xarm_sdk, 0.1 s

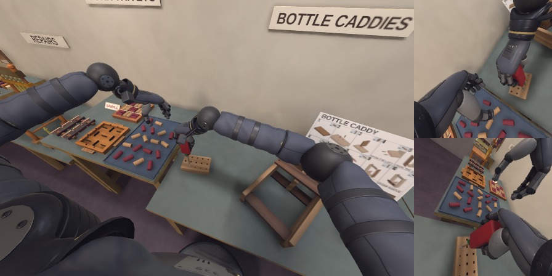R 454 250 216, -2 6 -100, 31 95 5, 32, tips -4 22 122, 23 66 124, 6 73 125, -12 71 122, -27 68 109. L 472 360 312, 0 -1 -100, -88 48 0, 59, tips 15 -10 124, 21 -83 125, 4 -83 125, -13 -83 121, -27 -86 109. Base. Head 20 47. Camera 126 28 672, 64 23 -73, 34 -94 0
right.set_servo_cartesian([454.3, 250.0, 215.6, 176.9, -2.2, 162.3])
right.set_gripper_position(286)
right.move_thumb(-4.2, 22.0, 121.5)
right.move_index(22.7, 65.7, 124.3)
right.move_middle(6.3, 72.9, 125.0)
right.move_ring(-12.4, 70.8, 122.1)
right.move_little(-27.4, 68.3, 109.4)
left.set_servo_cartesian([472.1, 360.2, 312.2, -179.9, -0.4, -118.9])
left.set_gripper_position(518)
left.move_thumb(15.4, -9.7, 124.2)
left.move_index(21.2, -83.2, 125.3)
left.move_middle(3.7, -83.2, 125.3)
left.move_ring(-13.0, -83.4, 121.3)
left.move_little(-27.4, -85.8, 109.5)
base.move(0.0, 0.0, 0.0)
head.move(19.8, 47.0)

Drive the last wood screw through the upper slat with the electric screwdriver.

right.set_servo_cartesian([453.8, 249.9, 216.6, 176.8, -2.1, 162.3])
right.set_gripper_position(148)
right.move_thumb(9.7, 55.1, 113.3)
right.move_index(21.2, 49.7, 118.1)
right.move_middle(5.4, 58.8, 119.9)
right.move_ring(-12.2, 69.7, 121.9)
right.move_little(-27.3, 68.8, 109.4)
left.set_servo_cartesian([471.6, 360.0, 312.3, -179.9, -0.4, -118.9])
left.set_gripper_position(520)
left.move_thumb(15.5, -9.2, 124.2)
left.move_index(21.1, -83.4, 125.3)
left.move_middle(3.8, -83.9, 125.3)
left.move_ring(-13.0, -84.2, 121.3)
left.move_little(-27.9, -86.0, 108.8)
